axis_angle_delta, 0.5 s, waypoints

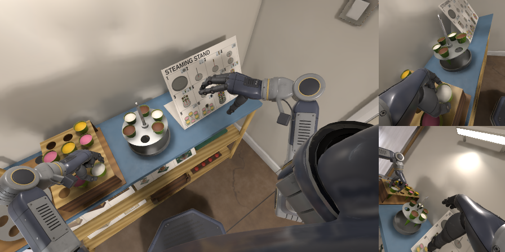R 410 -230 313, 35 45 -82, 50 65 57, 96, tips 15 -12 123, 21 106 124, 4 106 125, -13 107 122, -28 104 102. L 407 213 122, -9 -18 -98, -89 46 0, 29, tips 15 -17 124, 15 -77 126, 6 -43 74, -10 -40 66, -22 -39 59. Base. Camera 98 -25 734, 51 -19 -84, -34 -94 0

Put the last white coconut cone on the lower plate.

right position: 0.0 0.0 0.0
left position: 0.1 0.0 5.3; gripper: 1.3; thumb: -0.1 -0.4 -0.1; index: 0.1 0.7 -0.1; middle: 0.0 0.0 -0.5; ring: 0.0 0.0 -0.5; little: 0.0 0.0 -0.3
